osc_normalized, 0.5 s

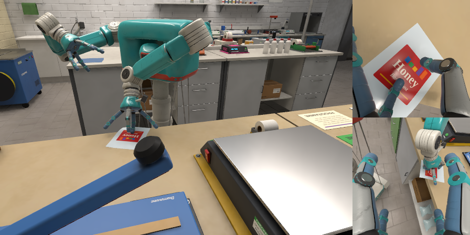R 445 -48 1130, -22 75 -63, 95 1 -32, 126, tips 0 -73 123, 72 0 123, 0 72 123, -72 0 123. L 524 221 906, 50 31 -81, 71 39 59, 41, tips 0 28 123, 96 0 108, 0 -26 122, -96 0 108. Camera 1039 723 1297, -78 -46 -44, -51 86 0

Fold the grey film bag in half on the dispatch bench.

[0.000, 0.000, 0.000, 0.000, 0.000, 0.000, -1.00, 0.000, 0.000, 0.000, 0.000, 0.000, 0.000, 0.000, 0.000, 0.000, 0.000, 0.000, 0.000, -0.280, -0.157, 0.097, 0.127, -0.200, -0.054, 0.31, 0.000, 0.000, 0.000, 0.000, 0.000, 0.000, 0.000, 0.000, 0.000, 0.000, 0.000, 0.000]
